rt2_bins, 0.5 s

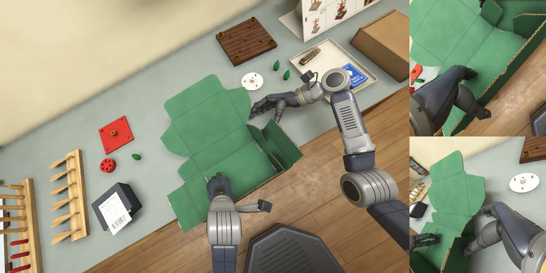R 648 -162 872, -29 84 -47, 94 14 -32, 96, tips 16 -11 124, 20 106 124, 4 106 125, -13 107 122, -28 104 102. L 495 69 827, -17 5 -98, -95 26 18, 96, tips 15 8 123, 21 -106 124, 4 -107 125, -13 -107 122, -28 -104 102. Base. Camera 446 51 1484, 39 -2 -92, -47 -87 -18

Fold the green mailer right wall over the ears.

0 85 122 151 162 89 118 1 127 127 127 128 128 128 128 128 128 128 128 128 128 128 128 128 128 128 128 128 128 1 128 128 128 128 128 128 128 128 129 128 128 128 128 128 128 128 128 128
